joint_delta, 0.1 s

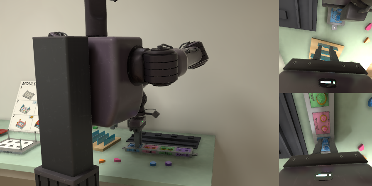R joints 95 2 -115 98 -65 1 81, 376 44 32, 0 0 -100, -97 -26 0, 25. L joints 111 46 -123 125 -68 2 91, 379 180 96, 0 0 -100, -97 -26 0, 26. Torso joints 718. Base. Camera -706 -617 497, 84 51 -18, 51 -86 -1

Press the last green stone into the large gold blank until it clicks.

R503502503505497501503509 L500500500500500500500500 B500500500
